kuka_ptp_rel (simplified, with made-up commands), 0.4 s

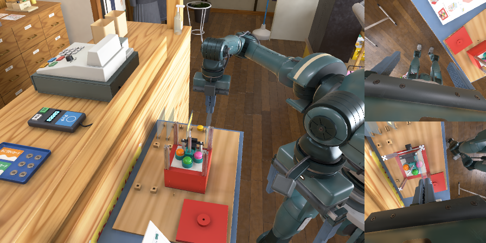R joints 76 88 -55 126 -78 107 -12, 310 -368 351, -1 1 -100, -79 62 1, 2. L joints 112 30 -82 99 -68 105 -106, 406 94 448, 0 0 -100, 0 -100 0, 110. Torso joints 491. Base. Camera 717 275 876, -34 -72 -61, -91 42 1

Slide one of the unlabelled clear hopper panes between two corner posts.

R: PTP_REL {A1 -2.63, A2 1.16, A3 -1.96, A4 1.20, A5 -2.43, A6 -3.98, A7 -0.59}
R: GRIP(0.2)
